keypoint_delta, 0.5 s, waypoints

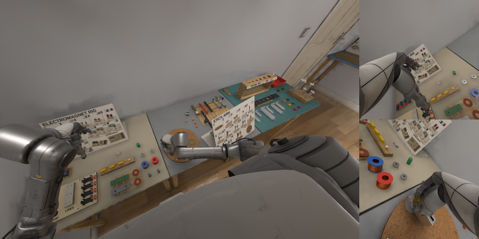R -87 792 368, 0 100 -1, -80 0 60, 18, tips 16 33 134, 26 66 135, 6 69 135, -11 43 67. L -395 458 233, 0 100 0, 41 0 -91, 104, tips 9 10 133, 25 -112 135, 6 -113 135, -11 -113 131. Base. Head -24 52. Camera 850, 0 79 61, 100 0 0

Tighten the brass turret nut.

R501499501485501510514500497t504536484i497484494m499482492r500501495 L499500500 B500500500
